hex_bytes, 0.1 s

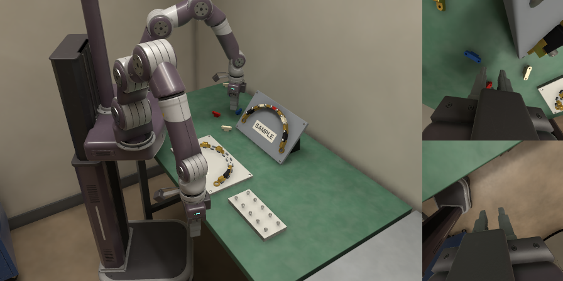R -45 801 687, 0 100 0, 26 0 -96, 26. L 109 829 1420, -1 100 -1, -28 -1 -96, 27. Base. Camera 1753, 0 59 81, 100 -1 0

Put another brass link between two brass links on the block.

8027FC7FE800800800BA78B96DE7F580380182BB7C800800800
